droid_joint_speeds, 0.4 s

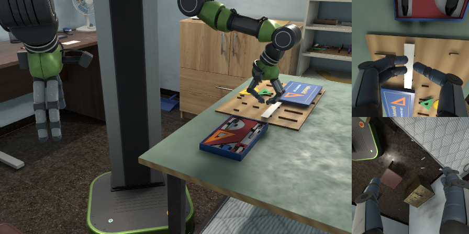R joints -4 54 20 3 -115 4, 657 -177 979, 0 0 -100, 100 0 0, 126, tips 0 -75 146, 12 74 147, -12 74 147. L joints 45 -2 83 0 -113 -2, 302 444 816, 10 8 -99, -71 -69 -13, 9, tips 0 14 130, 12 -13 131, -12 -13 131. Torso joints 774. Base. Camera 1288 -44 1247, -90 16 -41, 18 98 -1

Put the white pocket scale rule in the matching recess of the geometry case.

[0.00, -0.02, 0.04, 0.00, -0.02, 0.00, 0.00, 0.000, 0.000, 0.000, 0.000, 0.000, 0.000, 0.000, 0.000, 0.000, 0.16, 0.14, -0.26, -0.05, 0.01, -0.09, 0.93, 0.000, 0.000, 0.000, 0.000, 0.000, 0.000, 0.000, 0.000, 0.000, 0.000, 0.000, 0.000, 0.000]
